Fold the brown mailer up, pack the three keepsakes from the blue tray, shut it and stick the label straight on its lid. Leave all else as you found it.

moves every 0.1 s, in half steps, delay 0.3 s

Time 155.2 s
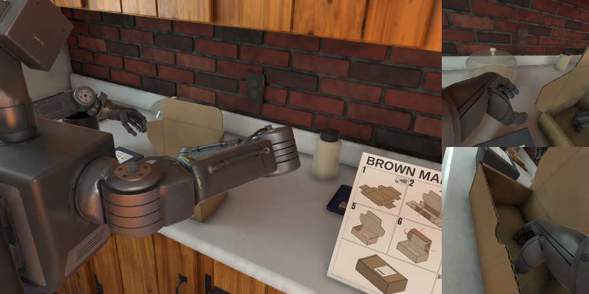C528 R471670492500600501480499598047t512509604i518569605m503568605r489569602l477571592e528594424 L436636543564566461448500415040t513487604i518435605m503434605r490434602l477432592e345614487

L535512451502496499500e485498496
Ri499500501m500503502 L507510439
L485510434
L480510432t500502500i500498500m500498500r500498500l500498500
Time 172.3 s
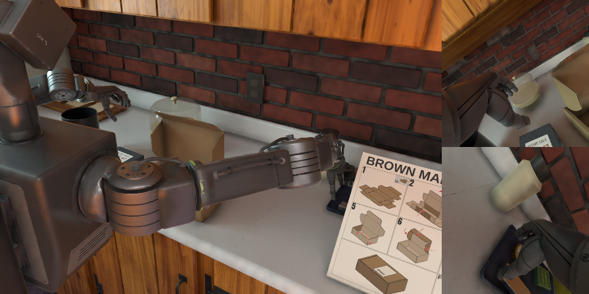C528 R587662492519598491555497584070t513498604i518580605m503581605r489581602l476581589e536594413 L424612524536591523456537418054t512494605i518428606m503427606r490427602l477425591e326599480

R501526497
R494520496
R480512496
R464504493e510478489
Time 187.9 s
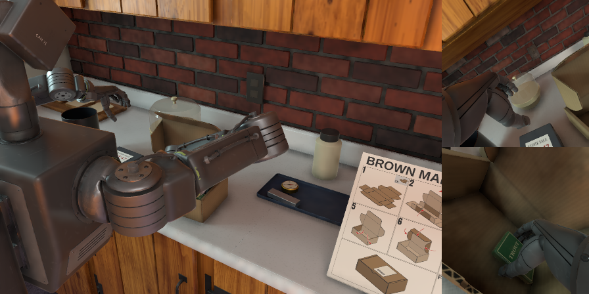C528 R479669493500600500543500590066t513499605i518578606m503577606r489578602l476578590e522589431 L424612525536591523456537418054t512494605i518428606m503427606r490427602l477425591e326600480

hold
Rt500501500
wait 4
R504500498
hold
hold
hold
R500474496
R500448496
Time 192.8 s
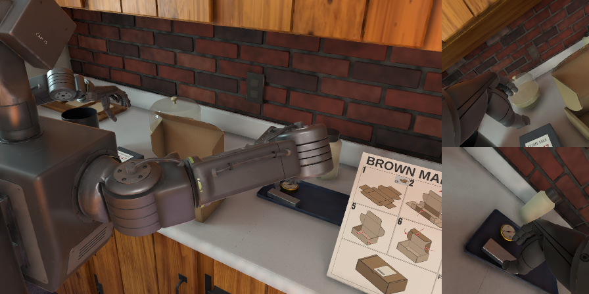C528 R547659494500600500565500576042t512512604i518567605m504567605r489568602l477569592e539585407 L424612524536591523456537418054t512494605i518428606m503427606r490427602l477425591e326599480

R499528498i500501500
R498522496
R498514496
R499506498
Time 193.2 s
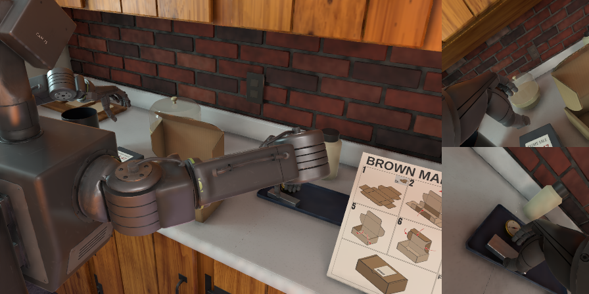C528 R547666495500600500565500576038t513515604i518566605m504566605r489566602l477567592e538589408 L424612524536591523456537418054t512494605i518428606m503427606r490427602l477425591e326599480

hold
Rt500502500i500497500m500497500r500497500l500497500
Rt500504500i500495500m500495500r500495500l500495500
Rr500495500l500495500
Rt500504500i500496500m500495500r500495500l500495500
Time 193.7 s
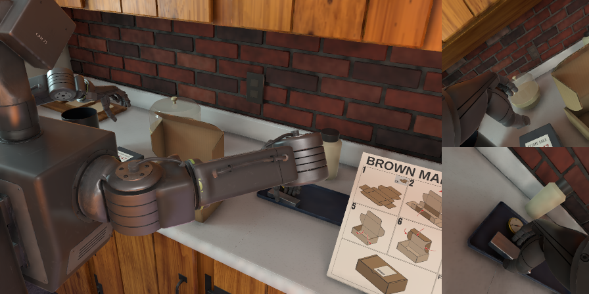C528 R547668495500600500565500576039t512514604i518565605m504565605r489566602l477567592e538590409 L424612524536591523456537418054t512494605i518428606m503427606r490427602l477425591e326599480

Rt500499500i500496500m500495500r500494500l500495500
Ri500496500m500495500r500495500l500495500
Ri500496500m500495500r500494500l500495500
Ri500496500m500495500r500494500l500495500
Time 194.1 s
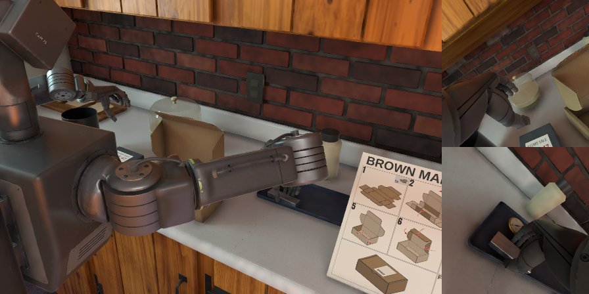C528 R547668495500600500565500576032t512515604i518560605m504559605r489560602l477561592e538590409 L424612524536591523456537418054t512494605i518428606m503427606r490427602l477425591e326599480

Ri500496500m500495500r500494500l500495500
Ri500496500m500495500r500499500l500495500
Ri500496500m500500499r500500499l500495500
Ri500495500m500501499l500495500
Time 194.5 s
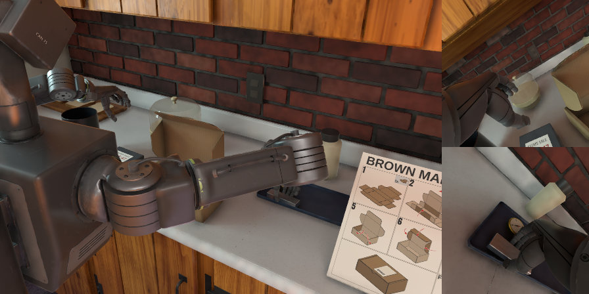C528 R547668495500600500565500576028t512514604i518555605m504554605r489554603l477555592e538590409 L424612524536591523456537418054t512494605i518428606m503427606r490427602l477425591e326599480

Ri500495500l500495500
Rt501512499i500496498m500496499r500498499l500499500
Rt502524495i499491496m500493498r500497499
Rt503533490i499486493m500491497
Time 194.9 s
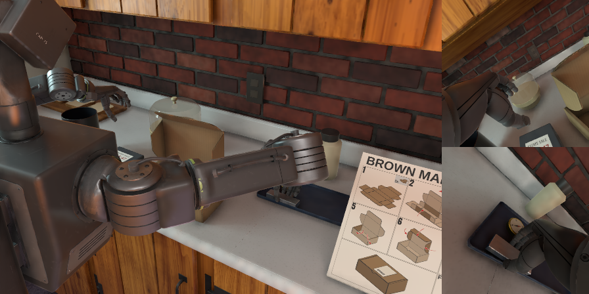C528 R547668495500600500565500576026t512513604i518551606m504553605r489554602l477549592e538590409 L424612524536591523456537418054t512494605i518428606m503427606r490427602l477425591e326599480

Rt503531490r501496499
Rt503532490i499484494m500490497l500498500
hold
Ri500484494
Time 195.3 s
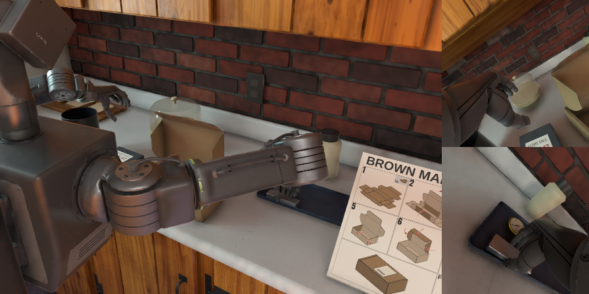C528 R546668495500600500565500576023t512516604i517550605m503552605r489553602l477548592e538590409 L424612524536591523456537418054t512494605i518428606m503427606r490427602l477425591e326599480

Rm501490496
hold
hold
hold
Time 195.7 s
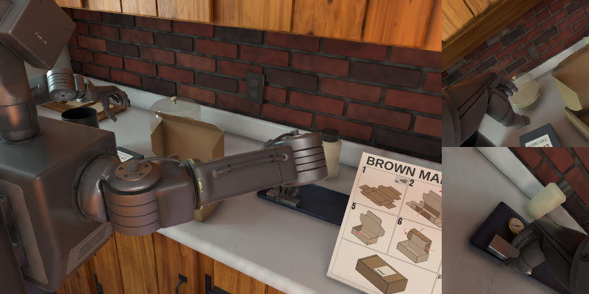C528 R546668495500600500565500576022t511516604i517550605m503552606r490553602l477546592e538590409 L424612524536591523456537418054t512494605i518428606m503427606r490427602l477425591e326599480

R499498498
R499480498
R499458498
R499436498e503466492
R498422496e503460492
R499416498
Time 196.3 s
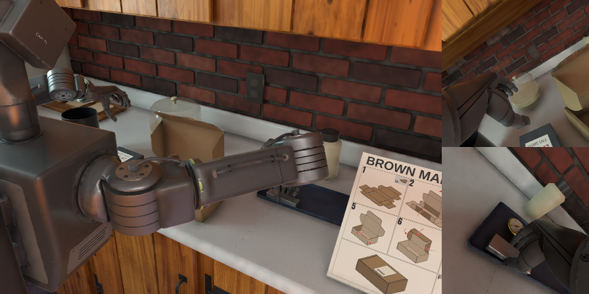C528 R547665495500600500565500576022t512516605i518550605m504552606r490553602l477546592e538588408 L424612525536591522456537418054t512494605i518428606m503427606r490427602l477425591e326599480

R499420498
R499446498
hold
R499490498
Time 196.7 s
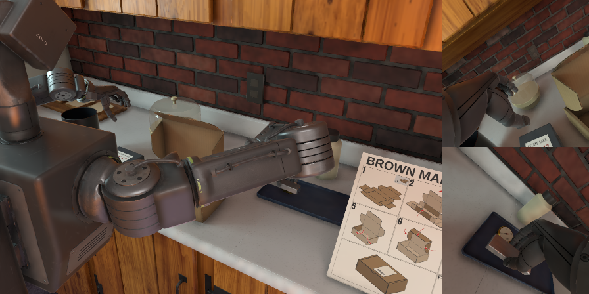C528 R547651495500600500565499576022t513516605i518550605m504552606r490553602l477546592e539581405 L424612524536591523456537418054t512494605i518428606m503427606r490427602l477425591e326599480

hold
Rm500489495r500497499
hold
hold
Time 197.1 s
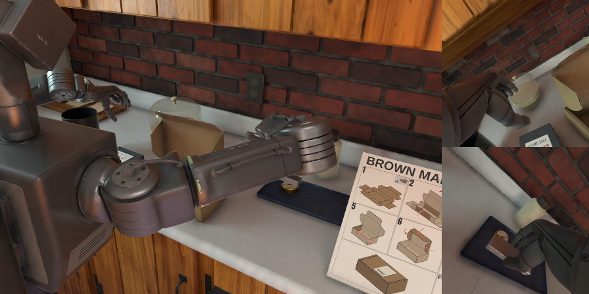C528 R547648495500600500565500576022t513516605i518550605m504552606r490553602l477546592e539580404 L424612524536591523456537418054t512494605i518428606m503427606r490427602l477425591e326599480

R453494469500492500500
R407490441500484500500e514488458
R374484421500476500500e514482449
R366482414500474500500
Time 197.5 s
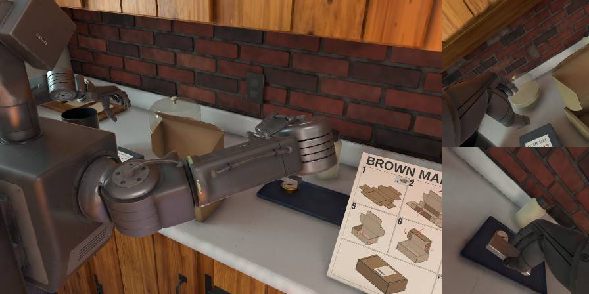C528 R546648495500600500565500576022t513516605i518550605m503551605r490553602l477546592e539580404 L424612524536591523456537418054t512494605i518428606m503427606r490427602l477425591e326599480

R364486415498474501500
R365486417498474501500
R365486421499474503500e501490488
R365488430499476503500
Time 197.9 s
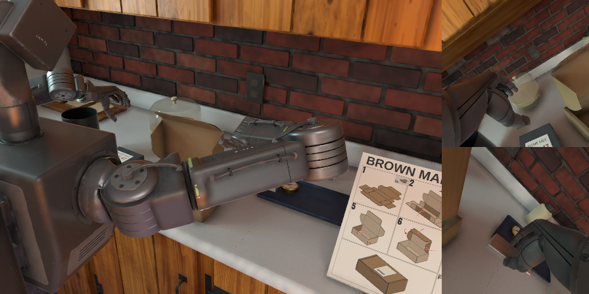C528 R522645480501600501552499585022t513516605i518550605m503551605r490553602l477546592e542578394 L424612524536591523456537418054t512494605i518428606m503427606r490427602l477425591e326600480

R366492462498482501500
R368496501498486501500
R368500539e446484631
R369502560499494503500e420468642
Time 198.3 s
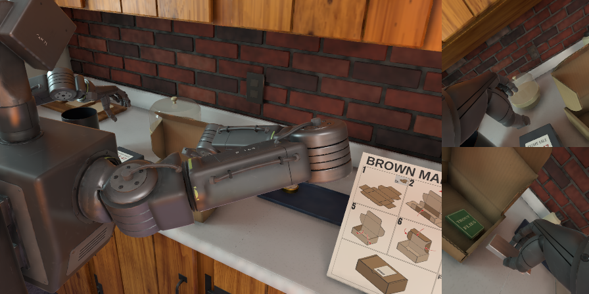C528 R499643468501600501540499592022t513516605i518550605m503551605r490553602l477546592e541576396 L424612524536591523456537418054t512494605i518428606m503427606r490427602l477425591e326600480

R370502566e400458641
R375502568500496500500e388458626
R389504571e394476604
R410508577e409504584
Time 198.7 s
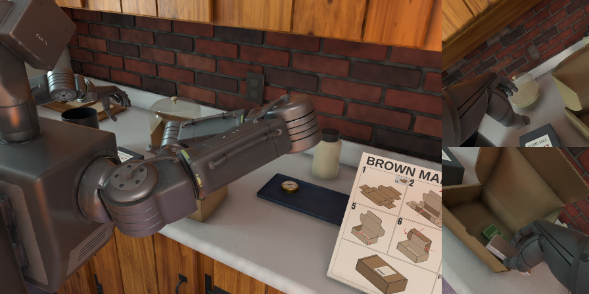C528 R476644477500600500536500593022t513516605i518550605m503551605r490553602l477546592e529571420 L424612525535591522456537418054t512494605i518428606m503427606r490427602l477425591e326600480

R446514589503502501500e431518560
R481522597e452532544
R505532592503504501500e472548530
R514544577503504501500
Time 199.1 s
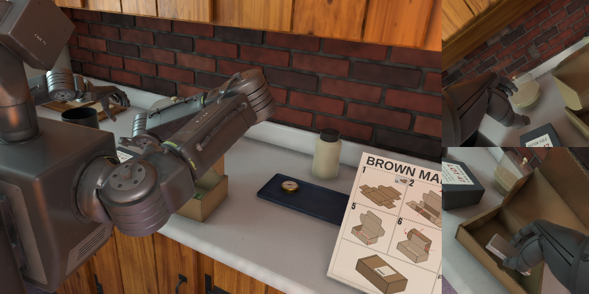C528 R459645491501600499535501593022t513516605i518550605m503551605r490553602l477546592e511570436 L423612524536591523457537418054t512494605i518428606m503427606r490427602l477425591e326599480

R514560555t502531489m501488494r500499500
R513572534
R512572517
R510566508
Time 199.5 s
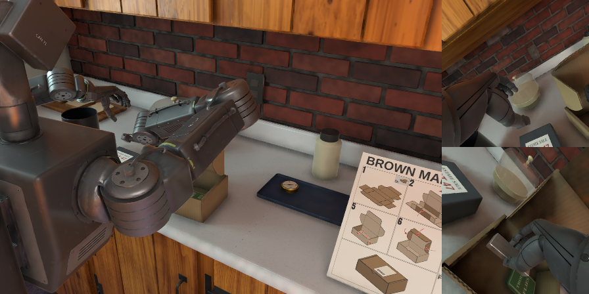C528 R459653506500600499538500593022t513516605i518551605m503551605r490552602l477546592e506578442 L424612525536591523456537418054t512494605i518428606m503427606r490427602l477425591e326600480

R510554502e501556502 Le503504501
R506542499t501524493i499487495m501491496e502546499
R504524498t500508499i499496499m501497499r500499500e500532500
Rt500499500i500501500m500501500r500501500l500501500 Le498494501
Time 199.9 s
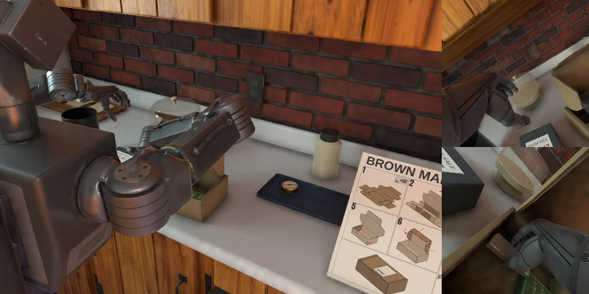C528 R460664509500600500538500593022t513516604i518551606m502551605r490552602l477546592e505585443 L424612525536591523456537418054t512494605i518428606m503427606r490427602l477425591e326600480

Rt500499500i500502500m500502500r500502500l500502500
Rt500499500i500502500m499502500r500503500l500503500
Rt500499500i500502500m500502500r500503500l500503500
Rt500496500i500507500m500507500r500507500l500506500
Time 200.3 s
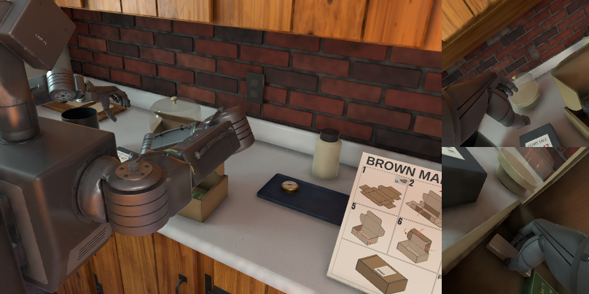C528 R461668509500600500538500593026t512514605i518552606m503552605r490553602l477547592e505591443 L424612524536591523456538418054t512494605i518428606m503427606r490427602l477425591e325599480

Rt500493500i500513500m500513500r500511500l499515500
Rt500494500i500513500m500513500r500512500l500517500
Rt500499500m501510500l500513500
Rt500502500m501506500l501508500
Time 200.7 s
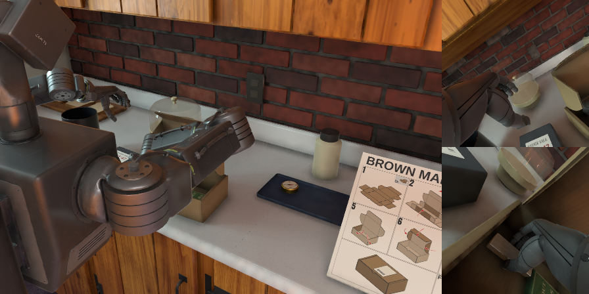C528 R461668509500600500538500593036t512510605i518559606m503559605r490560602l476555592e505592443 L424612525536591522456537418054t512494605i518428606m503427606r490427602l477425591e325599480

Rm501504500l501505500
Rt500502500
hold
hold
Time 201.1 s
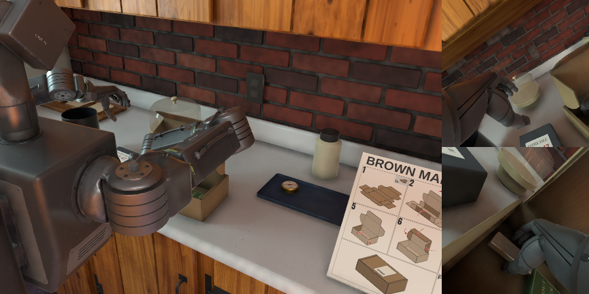C528 R461668509500600500538500593046t512509605i518568606m503569605r490568602l477570592e505591443 L424612525536591523456537418054t512494605i518428606m503427606r490427602l477425591e325599480

hold
Rm500500499
hold
Rm500499500
hold
hold
Rm500499500
hold
R503500497
hold
hold
R503498497
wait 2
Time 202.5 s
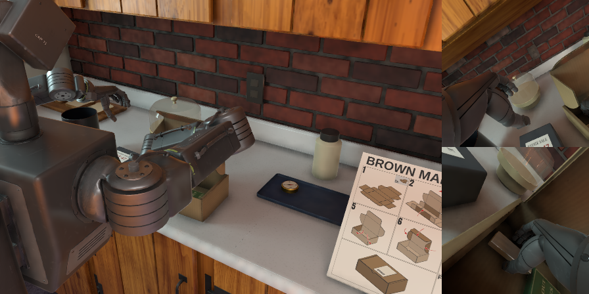C528 R461668509500600500538500593045t512510605i518568606m504568605r490568602l477571592e505592443 L424612525536591523456537418054t512494605i518428606m503427606r490427602l477425591e326599480

R500474496
R499448494
R495420489
R492408477e513442490
R488412450e522436481
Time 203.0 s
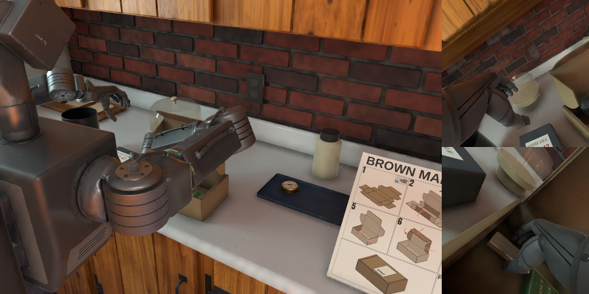C528 R461666509500600500538500593045t512510605i518568606m504568605r490568602l477571592e506591443 L424612525536591522456537418054t512494605i518428606m503427606r490427602l477425591e326599480

R488424422498496501500t500497500i499503500m500503500r500503500l500502500e524430476
R498442395498494501500t500492500i499509500m500508500r500509500l500505499e528418465
R514458381t500489500i500512500m500511500r500512500l500508498e538424454
R554474387t500491500m500509500e562448434
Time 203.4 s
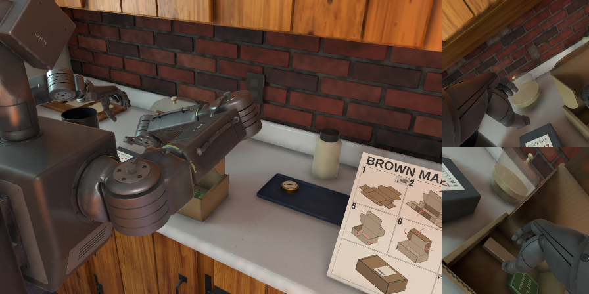C528 R459650502500600501537499593046t512510605i518568606m504569605r490569602l477571592e510579440 L424612525536591522456537418054t512494605i518428606m503427606r490427602l477425591e325599480

R595486399e586474410
R625492412498502501500l499503499e601488385
R635496416498504501500e604508367
R638498421497504499500
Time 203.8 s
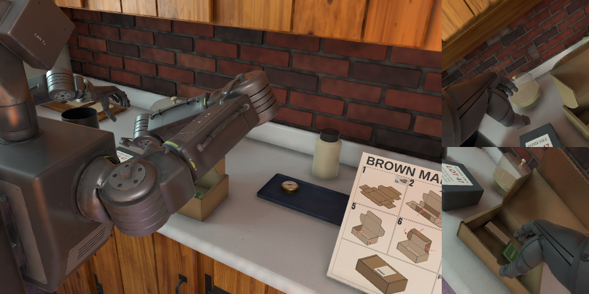C528 R466643483500600501535499594068t512499605i518580606m504580605r490580602l477579590e520568428 L423612524536591522456537418054t512494605i518428606m503427606r490427602l477425591e325599480

R634498432499504498500
R627502466e557534375
R622506506e538544410
R616512541497502499500e519538456
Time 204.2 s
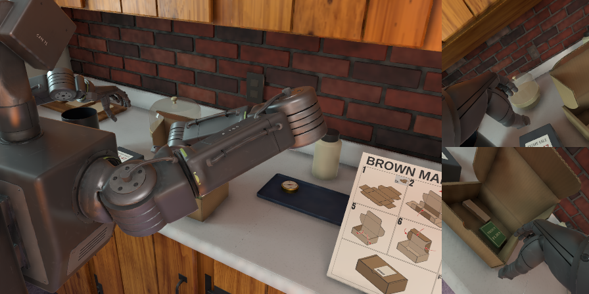C528 R491643469500600501537499593069t512498605i518580606m504580605r490580602l476581589e538570403 L424612524536591522456537418054t512494605i518428606m503427606r490427602l477425591e325599480

R612514563e508522488
R610514573e499510512
R609514573502502499500e496508524
R609512573e492506535
